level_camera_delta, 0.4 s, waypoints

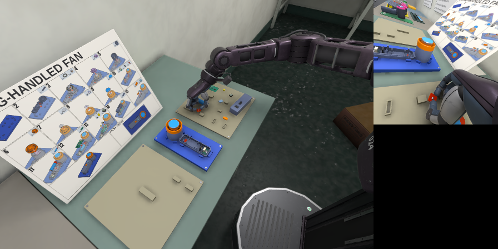R 30 552 491, 8 96 -27, -97 2 -23, 5, tips 15 26 90, 16 49 92, 5 38 54, -9 35 48, -18 35 44. Base. Camera 561, -2 79 61, 100 2 0

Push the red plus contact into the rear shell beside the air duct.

R500501494492464496495t501504498i501497498m500500500r500500500l500500500
